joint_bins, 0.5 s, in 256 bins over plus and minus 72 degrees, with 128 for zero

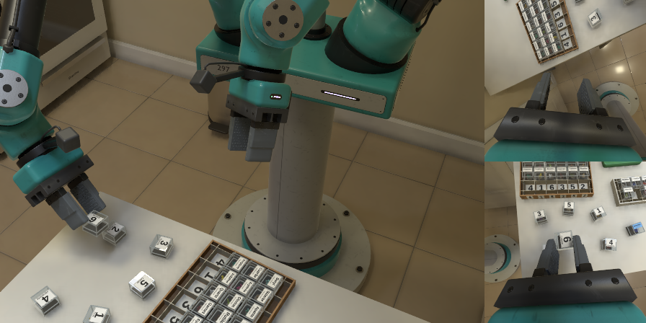R joints -1 53 76 37 46 65, 742 -121 888, 19 71 -68, 98 -9 18, 27. L joints -16 33 107 117 -30 -158, 591 82 963, 48 3 -88, -58 -74 -34, 48. Camera 1160 309 1488, -68 -29 -67, -39 92 0

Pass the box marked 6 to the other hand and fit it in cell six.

121 131 120 116 144 111 1 127 135 120 130 127 127 130
